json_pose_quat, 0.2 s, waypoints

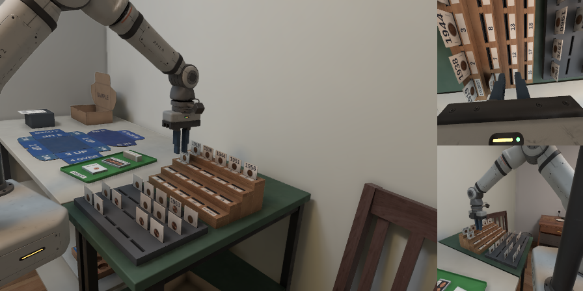R 166 571 953, 0 -1 -100, -25 -97 0, 18. Base. Camera 733 -136 1238, -50 82 -28, 84 54 8
{"arm": {"position": [0.166, 0.571, 0.953], "rotation": [0.003, 0.992, -0.126, 0.002], "gripper": 0.018}, "base": [0.000, 0.000, 0.000]}

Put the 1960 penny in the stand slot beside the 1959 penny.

{"arm": {"position": [0.189, 0.515, 0.949], "rotation": [0.002, 0.992, -0.123, 0.002]}, "base": [0.000, 0.000, 0.001]}
